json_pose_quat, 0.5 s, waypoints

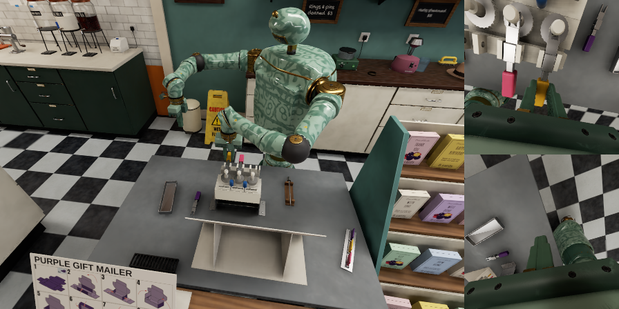R 518 -207 245, 0 1 -100, -71 -71 0, 0. L 409 85 197, -2 -2 -100, 78 -63 0, 19. Base. Camera 783 727 858, -39 -65 -66, -86 51 1
{"right": {"position": [0.518, -0.207, 0.245], "rotation": [0.003, -0.924, 0.382, 0.003], "gripper": 0.000}, "left": {"position": [0.409, 0.085, 0.197], "rotation": [0.007, 0.902, 0.432, -0.014], "gripper": 0.019}, "base": [0.000, 0.000, 0.000]}

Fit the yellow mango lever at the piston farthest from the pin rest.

{"left": {"position": [0.410, 0.087, 0.197], "rotation": [0.007, 0.902, 0.432, -0.013], "gripper": 0.010}}
